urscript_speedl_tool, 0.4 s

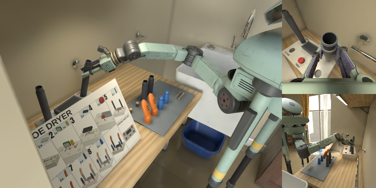R -231 508 810, -88 47 -10, -11 0 99, 30. Base. Camera 1514, 4 61 79, 100 -6 0

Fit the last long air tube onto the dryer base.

speedl(in_tool([0.024, 0.000, 0.053, 0.01, -0.38, -0.01]), a=5)
rq_move(255)
set_base([0.000, 0.000, 0.000])
